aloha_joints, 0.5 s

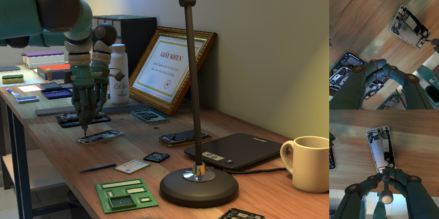R joints 116 52 -89 101 95 -77 154, 500 -83 69, 0 0 -100, 15 -99 0, 4, tips 0 -11 144, 12 10 146, -12 11 146. L joints 103 33 -65 59 -84 96 -90, 564 47 53, -28 -13 -95, -70 -65 29, 0, tips 0 5 145, 12 -3 147, -12 -5 146. Torso joints 382. Base. Camera 172 -1256 391, 43 87 -25, 90 -45 -2
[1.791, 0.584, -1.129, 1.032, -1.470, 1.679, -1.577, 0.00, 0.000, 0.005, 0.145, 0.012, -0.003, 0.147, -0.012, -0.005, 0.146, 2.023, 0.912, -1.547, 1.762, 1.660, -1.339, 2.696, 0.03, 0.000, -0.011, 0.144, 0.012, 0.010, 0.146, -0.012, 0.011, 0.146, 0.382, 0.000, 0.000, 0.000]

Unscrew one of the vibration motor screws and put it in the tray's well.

[1.791, 0.583, -1.129, 1.030, -1.470, 1.679, -1.578, 0.00, 0.000, 0.003, 0.144, 0.012, -0.001, 0.146, -0.012, -0.004, 0.145, 2.013, 0.907, -1.551, 1.760, 1.650, -1.331, 2.698, 0.00, 0.000, 0.009, 0.134, 0.012, -0.006, 0.138, -0.012, -0.008, 0.137, 0.382, 0.000, 0.000, 0.000]
